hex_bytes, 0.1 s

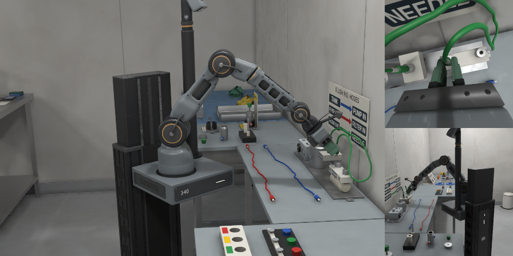R 504 523 1750, 65 76 -8, -4 -7 -100, 14. Base. Camera 665, -1 23 97, 100 4 0

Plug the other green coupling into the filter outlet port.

8177F681782A80D833FFF800800800
